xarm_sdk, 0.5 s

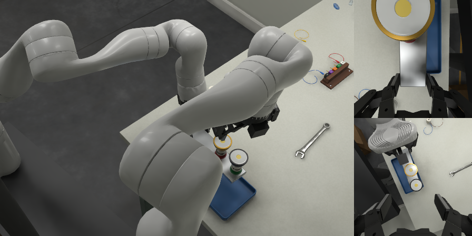R 415 -271 287, 11 19 -98, 86 -52 -1, 85. L 450 -125 114, -4 -20 -98, -98 20 0, 53. Camera -112 -525 1073, 46 39 -79, 65 -76 0
right.set_servo_cartesian([415.3, -270.5, 286.6, -179.7, -12.6, 58.8])
right.set_gripper_position(849)
left.set_servo_cartesian([449.8, -125.2, 113.5, -179.8, -11.9, -101.7])
left.set_gripper_position(530)

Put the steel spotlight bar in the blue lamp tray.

right.set_servo_cartesian([415.2, -270.5, 286.7, -179.7, -12.6, 58.8])
left.set_servo_cartesian([426.6, -136.6, 86.0, -179.9, -12.3, -100.1])
left.set_gripper_position(433)
